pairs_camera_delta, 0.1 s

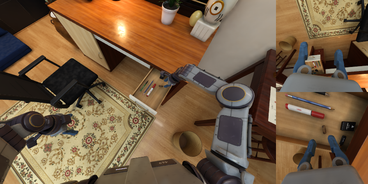R 214 -67 704, -23 23 94, 11 -96 26, 32. L -308 149 427, 4 32 95, -50 -81 29, 72. Base. Camera 975, 0 -36 -93

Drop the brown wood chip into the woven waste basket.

R: position x=-7 y=+2 z=+38 rotation rx=+0.0 ry=+1.6 rz=+4.2 | L: position x=+0 y=+0 z=+0 | base forward=+0 left=+0 turn_left=+0.0
